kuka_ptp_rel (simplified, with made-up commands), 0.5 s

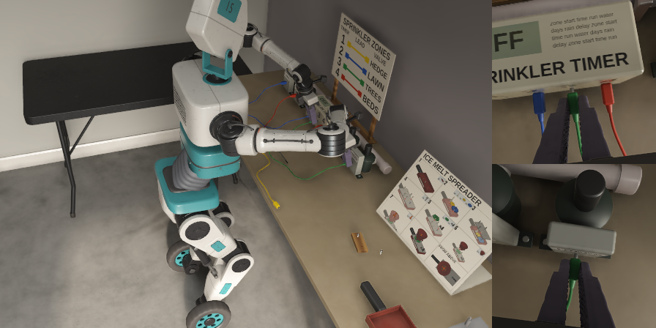R joints 104 36 -113 99 -99 65 -115, 554 -174 872, 33 0 -94, 0 -100 0, 13. L joints 101 31 -109 97 -101 68 -110, 553 133 873, 33 0 -94, 0 -100 0, 13. Torso joints 315. Base. Camera -383 -1436 2070, 29 72 -63, 94 -34 4

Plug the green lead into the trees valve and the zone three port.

R: PTP_REL {A1 -0.85, A2 -1.15, A3 0.26, A4 -3.26, A5 -0.16, A6 -0.92, A7 -1.58}
R: GRIP(6.8)
L: PTP_REL {A1 -0.82, A2 -0.94, A3 0.32, A4 -3.55, A5 0.33, A6 -1.08, A7 -2.89}
L: GRIP(6.9)
SET_base({forward -0.4, left 0.0, turn_left 0.00})
